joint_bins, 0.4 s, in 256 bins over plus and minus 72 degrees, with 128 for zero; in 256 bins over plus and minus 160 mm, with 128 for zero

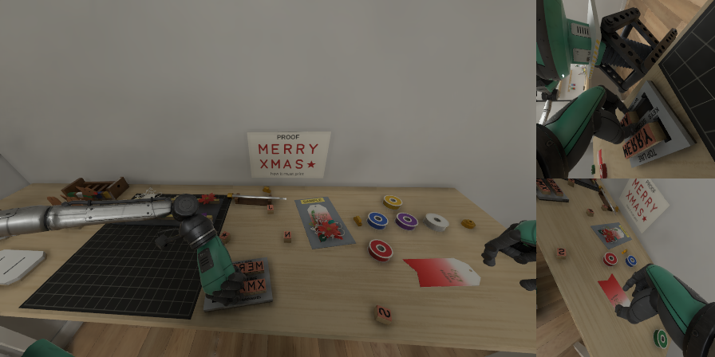R joints 89 95 -81 119 107 -57 -27, 423 -328 138, 1 0 -100, 70 71 0, 18, tips 15 24 124, 16 70 126, 6 44 74, -10 40 66, -22 39 60. L joints 98 79 -114 125 129 -63 -139, 301 163 30, 24 -50 -83, 90 43 0, 11, tips 15 -28 124, 16 -64 125, 7 -45 63, -10 -43 56, -22 -42 51. Torso joints 252. Base. Head 17 29. Camera 139 27 472, 78 26 -57, 29 -96 -3

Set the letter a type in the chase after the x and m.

128 128 128 128 128 128 128 49 128 128 128 128 128 128 128 128 128 128 128 128 128 128 128 128 128 128 128 128 128 128 35 127 139 130 127 118 131 128 128 128 128 128 128 128 128 128 128 128 128 128 128 128
